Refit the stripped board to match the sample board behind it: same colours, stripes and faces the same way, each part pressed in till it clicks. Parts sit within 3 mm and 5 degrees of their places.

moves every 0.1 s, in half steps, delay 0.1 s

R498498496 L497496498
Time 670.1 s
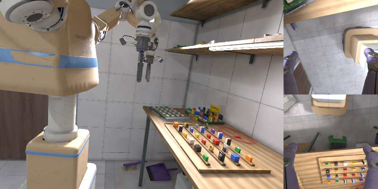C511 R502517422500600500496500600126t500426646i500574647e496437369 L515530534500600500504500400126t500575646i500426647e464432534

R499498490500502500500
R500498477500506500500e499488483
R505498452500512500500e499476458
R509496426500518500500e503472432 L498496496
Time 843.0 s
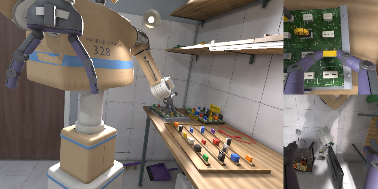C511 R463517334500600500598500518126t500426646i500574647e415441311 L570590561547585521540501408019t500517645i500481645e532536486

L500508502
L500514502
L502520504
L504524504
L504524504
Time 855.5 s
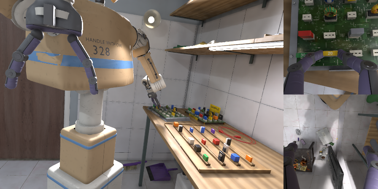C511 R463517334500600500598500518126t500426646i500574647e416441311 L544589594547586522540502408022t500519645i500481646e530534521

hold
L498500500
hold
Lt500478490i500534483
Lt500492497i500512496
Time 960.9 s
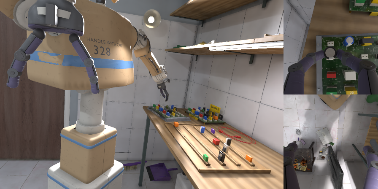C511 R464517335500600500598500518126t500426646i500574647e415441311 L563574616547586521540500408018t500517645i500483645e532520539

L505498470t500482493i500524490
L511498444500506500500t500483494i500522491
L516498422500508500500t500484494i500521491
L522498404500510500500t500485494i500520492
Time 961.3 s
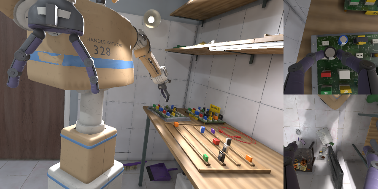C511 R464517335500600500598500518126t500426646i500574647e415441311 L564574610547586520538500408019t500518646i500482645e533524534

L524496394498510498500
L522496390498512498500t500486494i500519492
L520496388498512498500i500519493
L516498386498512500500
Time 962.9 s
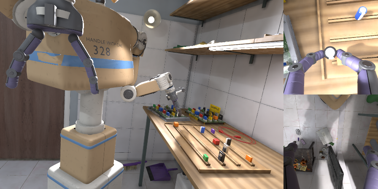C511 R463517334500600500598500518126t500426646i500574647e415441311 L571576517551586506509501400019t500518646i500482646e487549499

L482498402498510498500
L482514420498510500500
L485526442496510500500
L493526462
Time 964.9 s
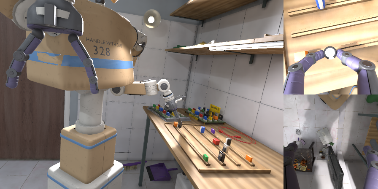C511 R463517334500600500598500518126t500426646i500574647e415441311 L568584494551586500499500400019t500518646i500482646e474546509

L506518504
L500514504
L498510504500500498500
L498508504
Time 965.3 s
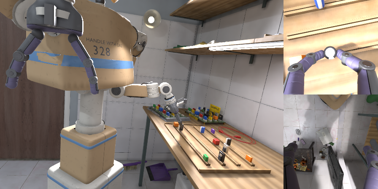C511 R463517334500600500598500518126t500426646i500574647e415441311 L570588493551586500499500400019t500518646i500482646e474546502

L500504502
L500500502
hold
hold
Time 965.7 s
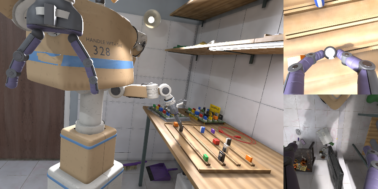C511 R463517334500600500598500518126t500426646i500574647e415441311 L570589493552586500499500400019t500518646i500482646e473546501

hold
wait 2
L500498504
hold
hold
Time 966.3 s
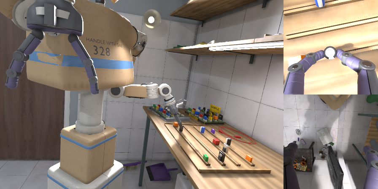C511 R463517334500600500598500518126t500426646i500574647e415441311 L570589494552586500499500400019t500518646i500482646e473546501

L500500502
L500502502
L500504502t500490496i500515494
Lt500497499i500505499
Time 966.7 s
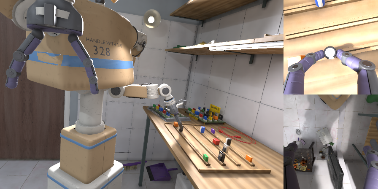C511 R463517334500600500598500518126t500426646i500574647e415441311 L570589494552586500499500400019t500518646i500482646e473546500

Lt500501500i500499500
Lt500503500i500497500
Lt500505500i500495500
Lt500507499i500493500
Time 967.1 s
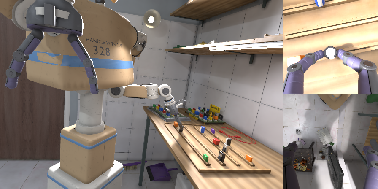C511 R463517334500600500598500518126t500426646i500574647e415441311 L570590494552586500499500400024t500520646i500480646e473546500

Lt500505500i500496501
hold
L498496502
L498486502
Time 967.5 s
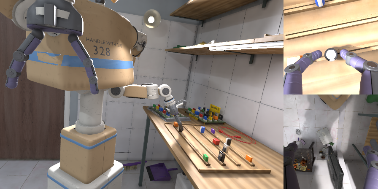C511 R463517334500600500598500518126t500426646i500574647e415441311 L570590494552586500499500400034t500526646i500475647e473546500

L502472502500498500500i500499500
L506462502500492498500
L504462498498486500500
L496468500498482502500
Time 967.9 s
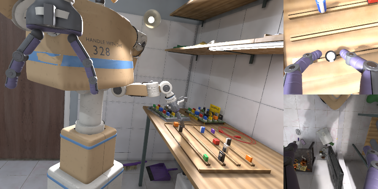C511 R463517334500600500598500518126t500426646i500574647e415441311 L571584494553585502503500400035t500526646i500475647e476546510

L492474502500482502500
L492478504500486502500
L494484502500490502500
L496492496
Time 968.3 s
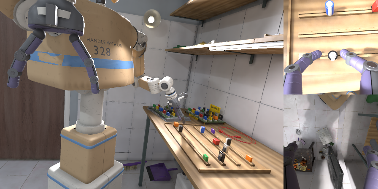C511 R464517335500600500598500518126t500426646i500574647e415441311 L570579495552585508515500401035t500526646i500474647e500533541

hold
hold
hold
hold
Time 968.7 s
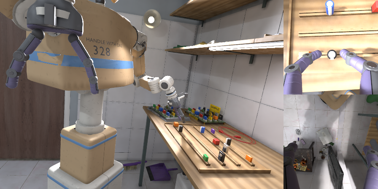C511 R463517334500600500598500518126t500426646i500574647e415441311 L570579494551586508516500401035t500526646i500474647e502533542

L498506500t500497499i500503499
L498520498t500493498i500509498
L498534496t500497499i500504499
L498544496t500501501i500499501
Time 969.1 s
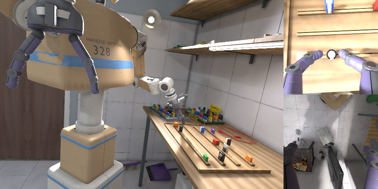C511 R463517334500600500598500518126t500426646i500574647e415441311 L570582494551586508516500401027t500522645i500479646e501533541

L498536500t500503501
L498524502i500497501
L498510502
hold
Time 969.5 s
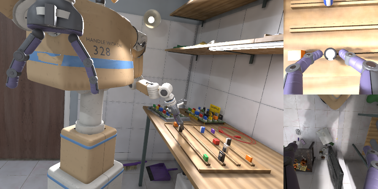C511 R463517334500600500598500518126t500426646i500574647e415441311 L570589493551586508516500401031t500524646i500476647e496537537

L498498500
Lt500495500i500505500
hold
Lt500495500i500505500
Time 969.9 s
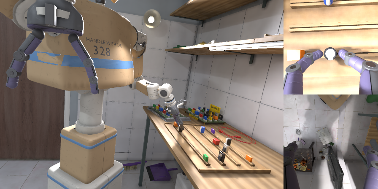C511 R463517334500600500598500518126t500426646i500574647e415441311 L570589493551586508516500401028t500522646i500478647e496537537

Lt500495500i500505500
Lt500499500i500502500
Lt500494498i500510497
Lt500489495i500518492
Lt500485494i500523490
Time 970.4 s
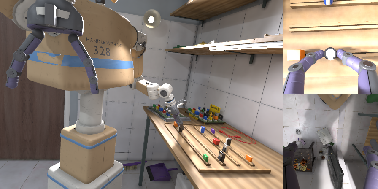C511 R463517334500600500598500518126t500426646i500574647e415441311 L570589493551586508516500401021t500519646i500481647e496537537

L500496502
L500484502t500485494i500522491
L498468502
L498446502
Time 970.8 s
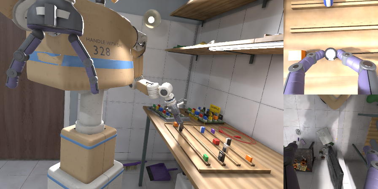C511 R463517334500600500598500518126t500426646i500574647e415441311 L570587493551586508516500401019t500518646i500482646e496537537

L500430506
L504434524
L507452546500498500500
L511472574500494500500
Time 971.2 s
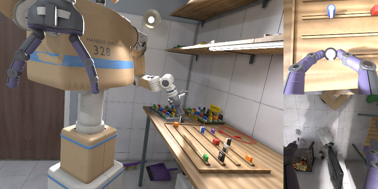C511 R464517334500600500598500518126t500426646i500574647e415441311 L571575497551586508515500401019t500518646i500482646e501533542

L518484600500492500500
L516492616502492500500
L512496620504492500500
L508500620504492500500
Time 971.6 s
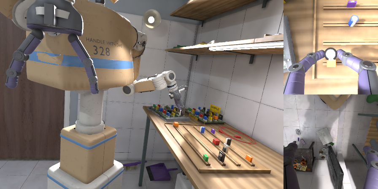C511 R463517334500600500598500518126t500426646i500574647e415441311 L574571516551586509519499402019t500518646i500482646e489545522

L506500622504490500500
L502500622504490500500
L500500618504490502500
L496502618502492502500
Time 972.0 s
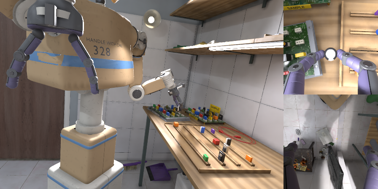C511 R463517334500600500598500518126t500426646i500574647e415441311 L576571541551585512524499403019t500518646i500482646e499548507

L494500618502492502500
L488500616502492502500
L484502616502492502500
L480502616502492500500
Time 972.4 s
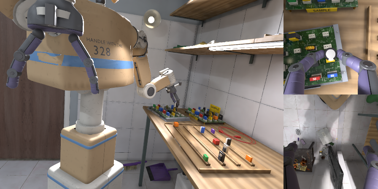C511 R464517334500600500598500518126t500426646i500574647e415441311 L574571565550586515529499404019t500518646i500482646e514545509

L478502612502492500500
L474504611502492502500
L472504611500492502500
L470504611500492502500
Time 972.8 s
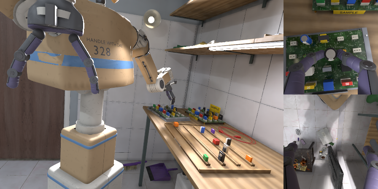C511 R464517334500600500598500518126t500426646i500574647e415441311 L570572589549586517534499406019t500518646i500482646e528536519

L470506605502492502500
L470504593502492502500
L476502578502494500500
L481500554
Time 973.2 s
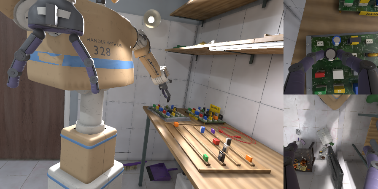C511 R464517335500600500598500518126t500426646i500574647e415441311 L565573610548586519538499408019t500518646i500482646e533524534

L489500532
L492498514502498502500
hold
hold
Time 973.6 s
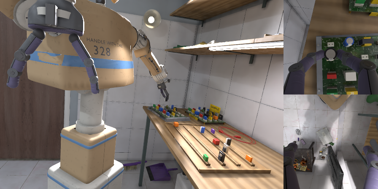C511 R464517335500600500598500518126t500426646i500574647e415441311 L563573616547586520540500408019t500518646i500482646e532519540

hold
hold
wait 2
L496496496
hold
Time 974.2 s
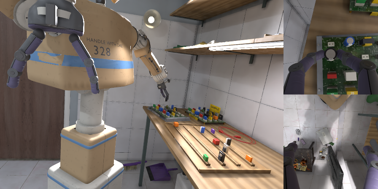C511 R464517335500600500598500518126t500426646i500574647e415441311 L563574616547586521540500408019t500518646i500482646e532519540

hold
hold
L508498504t500479490i500529486
L518502510t500478490i500531485
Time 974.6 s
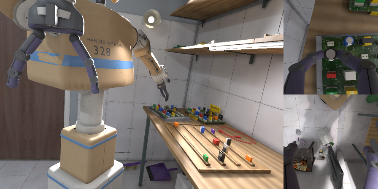C511 R464517335500600500598500518126t500426646i500574647e415441311 L563574616547586520540500408019t500518646i500482646e532520540

L532508513
L536514515t500478490i500531484
L526528511
L510540506500498498500
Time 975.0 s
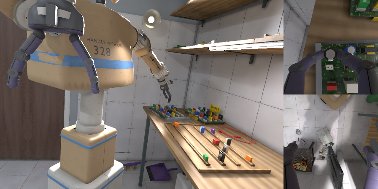C511 R464517335500600500598500518126t500426646i500574647e415441311 L570577619547586520540500408018t500517645i500482646e534515543

L502536502
L498526498
L498516498
L498514498
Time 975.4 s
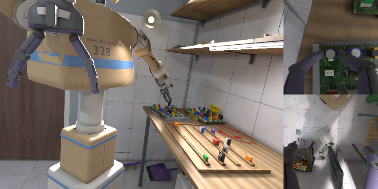C511 R464517335500600500598500518126t500426646i500574647e415441311 L571584619547586520540499408018t500517645i500482646e532514545

L498514500
L498518500
L500516498
L500514498
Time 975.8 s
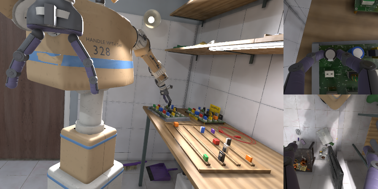C511 R463517334500600500598500518126t500426646i500574647e415441311 L571586619548585521540500408018t500517645i500482646e530514546

hold
hold
L498502498
L496494498
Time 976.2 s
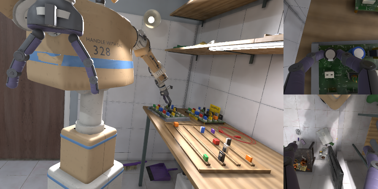C511 R463517334500600500598500518126t500426646i500574647e415441311 L571587619548585521540500408018t500517645i500482646e530514547

hold
hold
hold
hold
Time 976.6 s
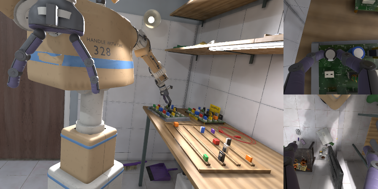C511 R464517335500600500598500518126t500426646i500574647e415441311 L571587619547586520540500408018t500517645i500482646e531514546

hold
Lt500489496i500517494
Lt500499500i500501500
Lt500502500i500498500
L498496498t500504500i500496500
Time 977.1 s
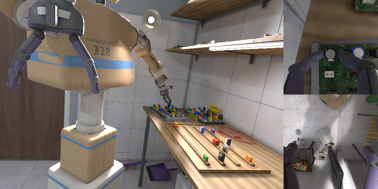C511 R464517335500600500598500518126t500426646i500574647e415441311 L571587619547586520540500408020t500518646i500482646e531514546

hold
hold
hold
Lt500501500i500499500
L498490500t500502500
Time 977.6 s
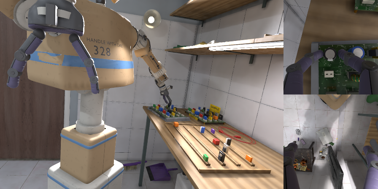C511 R464517335500600500598500518126t500426646i500574647e415441311 L571587619547586520540500408027t500522646i500478647e531514546

L498476500i500499500
L498460496t500503500i500497500
L498444492
L502442478
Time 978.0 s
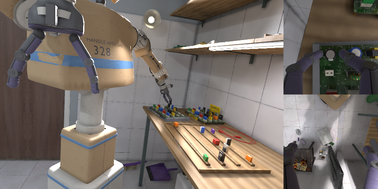C511 R464517335500600500598500518126t500426646i500574647e415441311 L571583619547586521540500409031t500524646i500477647e532514544

L509458454500502500500
L519478428500506500500e525532441
L524488408500508500500
L528494395498508500500
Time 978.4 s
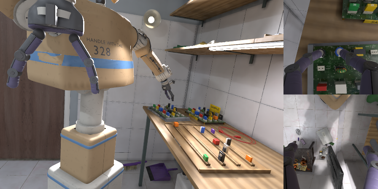C511 R464517335500600500598500518126t500426646i500574647e415441311 L573574610547586521539501408034t500526646i500475647e538519535

L530496391498508500500
L530498389498508500500
L528498393498508500500
L528500391498508500500
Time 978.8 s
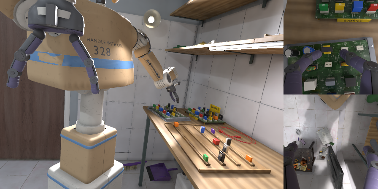C511 R464517334500600500598500518126t500426646i500574647e415441311 L580573588548586519534501406034t500526646i500474647e537529519

L526502391498508500500
L526504389498508500500e459538443
L526502393498506500500e455534447
L526502395498506500500e459528457
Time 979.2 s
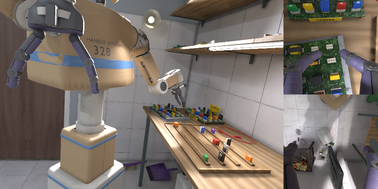C511 R464517334500600500598500518126t500426646i500574647e415441311 L586574565549586516529501404034t500526646i500474647e530538507

L526504395498508498500e465522459
L528506391498508498500e469518461
L528504395500508498500e471512467
L528504395500508500500e475508472
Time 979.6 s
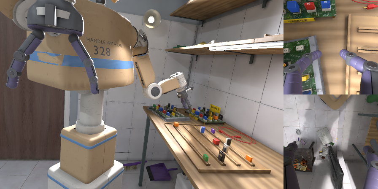C511 R463517334500600500598500518126t500426646i500574647e415441311 L593575542550586513525500403034t500526646i500474647e521543498

L526506395498508500500e482506476
L526506395498508498500e491502474
L528506393498508498500e501498466
L526504403498506498500
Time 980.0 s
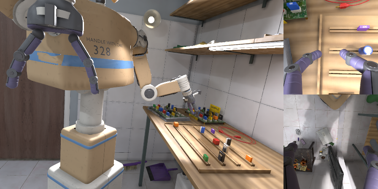C511 R463517334500600500598500518126t500426646i500574647e415441311 L599577520550586511520501402034t500526646i500474647e517545494

L520504420498506500500
L515504440
L509500462
L506498478500502498500
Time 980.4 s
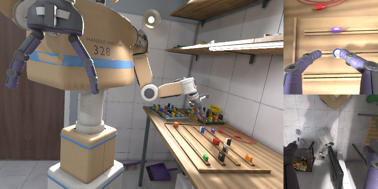C511 R463517334500600500598500518126t500426646i500574647e415441311 L604578502550586508516500401034t500526646i500474647e519543487

hold
hold
hold
hold
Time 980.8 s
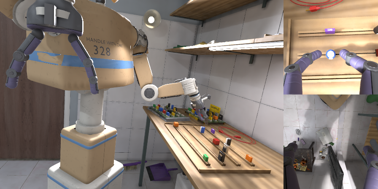C511 R463517334500600500598500518126t500426646i500574647e415441311 L605578499551586508515500401034t500526646i500474647e519543484

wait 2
L498500504
hold
L498498504
hold
